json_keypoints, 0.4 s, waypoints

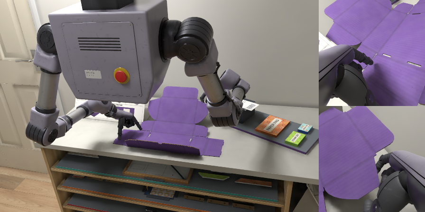R 541 -168 78, -12 14 -98, 78 63 -1, 27, tips 15 18 108, 24 75 110, 5 43 74, -11 40 66, -27 37 59. L 342 176 30, -8 -13 -99, -85 52 0, 71, tips 15 12 123, 26 -105 125, 5 -44 74, -11 -40 66, -27 -37 60. Base. Camera -794 -418 829, 83 31 -47, 31 -95 -9
{"right": {"points": [555.9, -184.5, 195.8, 523.0, -182.7, 78.0, 559.4, -153.4, 77.6], "thumb": [15.3, 17.7, 108.4], "index": [23.5, 75.4, 109.6], "middle": [5.0, 43.3, 74.2], "ring": [-11.3, 40.0, 66.1], "little": [-27.0, 37.5, 59.5]}, "left": {"points": [351.7, 191.6, 148.6, 303.1, 199.4, 30.0, 381.3, 151.9, 30.1], "thumb": [14.8, 12.2, 123.0], "index": [25.9, -105.1, 124.6], "middle": [5.0, -43.6, 74.4], "ring": [-11.3, -40.2, 66.3], "little": [-27.0, -37.5, 59.8]}, "base": [0.0, 0.0, 0.000]}

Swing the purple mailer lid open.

{"right": {"points": [555.9, -184.4, 195.3, 523.3, -182.5, 77.6, 559.3, -153.6, 77.1], "thumb": [15.2, 17.6, 108.4], "index": [23.4, 75.4, 109.4], "middle": [5.0, 43.8, 74.3], "ring": [-11.3, 39.3, 65.8], "little": [-26.9, 37.5, 58.8]}, "left": {"points": [350.4, 222.0, 124.4, 298.8, 216.6, 7.0, 385.4, 187.4, 5.8], "thumb": [14.8, 11.9, 122.7], "index": [26.1, -105.1, 124.8], "middle": [5.0, -43.2, 74.5], "ring": [-11.1, -40.2, 66.2], "little": [-26.7, -37.0, 60.1]}}
